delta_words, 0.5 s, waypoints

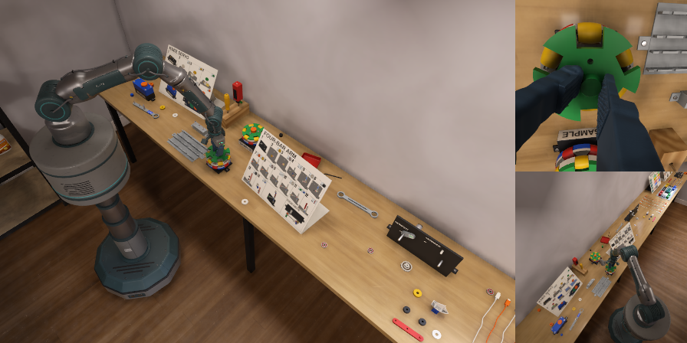R -226 1311 1249, -7 99 13, -50 -15 85, 23. Base. Camera 2235, -1 77 64, 100 1 0

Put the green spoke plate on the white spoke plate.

R down 7 away 1 tipaway 0 close 23 B500500500
